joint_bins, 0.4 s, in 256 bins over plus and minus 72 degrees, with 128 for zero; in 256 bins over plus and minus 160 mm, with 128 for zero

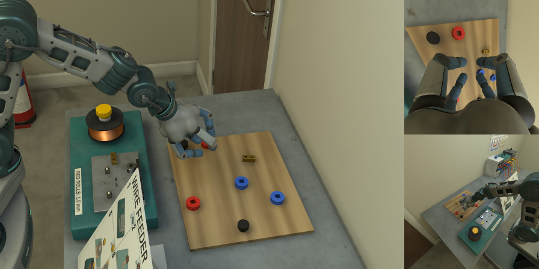R joints -67 65 15 119 -4 11 59, 610 191 102, 57 8 -81, 49 -83 27, 36, tips 0 -27 158, 27 0 157, 0 28 157, -27 0 157. Torso joints 583. Base. Camera 397 -698 959, 17 72 -67, 98 -21 2

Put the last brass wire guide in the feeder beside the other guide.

144 110 146 96 129 156 135 57 128 128 128 128 128 128 128 128 128 128 128 128 128 128 128 128
